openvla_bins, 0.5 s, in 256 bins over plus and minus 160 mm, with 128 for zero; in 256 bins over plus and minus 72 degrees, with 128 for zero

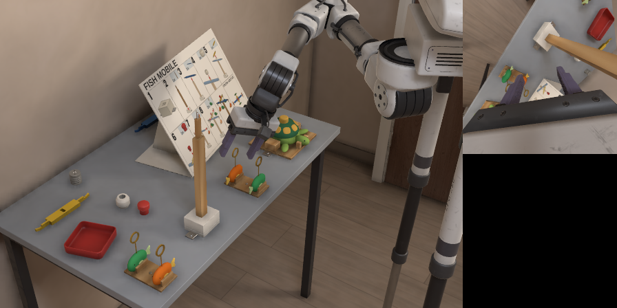R 15 -5 1494, -38 72 57, -87 -8 -48, 66. Base. Camera 1040, 0 -82 -57

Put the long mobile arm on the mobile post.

128 128 128 128 128 128 153 136 68 114
